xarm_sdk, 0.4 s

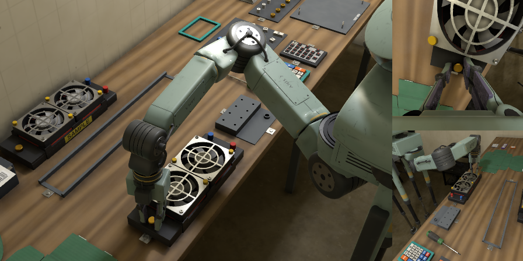R 545 272 53, 0 0 -100, -93 -37 0, 26. Base. Camera 20 813 1025, 43 -59 -68, -80 -60 1
arm.set_servo_cartesian([544.9, 272.2, 52.9, 179.9, 0.2, -68.3])
arm.set_gripper_position(181)
base.move(0.0, 0.0, 0.0)

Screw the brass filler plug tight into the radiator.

arm.set_servo_cartesian([544.3, 273.0, 53.4, 180.1, 0.2, -49.3])
arm.set_gripper_position(180)
base.move(-0.1, -0.1, 0.0)
